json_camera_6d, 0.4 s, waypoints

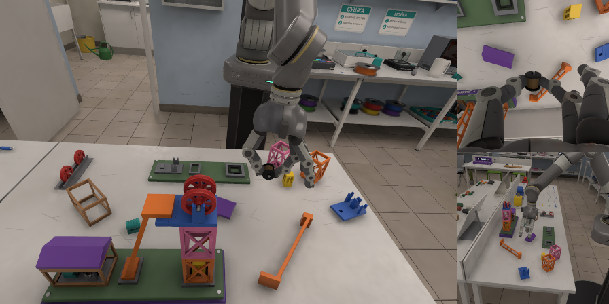R 101 41 555, -8 84 54, 99 11 -3, 19, tips 0 -22 176, 30 94 176, 0 20 178, -30 94 176. Camera 521, 8 -80 -59
{"arm": {"position": [0.101, 0.041, 0.555], "rotation": [0.084, -0.533, 0.842, 0.994, 0.108, -0.030], "gripper": 0.019, "thumb": [0.000, -0.022, 0.176], "index": [0.030, 0.094, 0.176], "middle": [0.000, 0.020, 0.178], "ring": [-0.030, 0.094, 0.176]}}

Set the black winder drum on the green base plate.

{"arm": {"position": [-0.023, -0.007, 0.608], "rotation": [0.027, -0.516, 0.856, 0.996, 0.083, 0.019], "gripper": 0.004, "thumb": [0.000, -0.015, 0.174], "index": [0.030, 0.094, 0.176], "middle": [0.000, 0.009, 0.175], "ring": [-0.030, 0.094, 0.176]}}
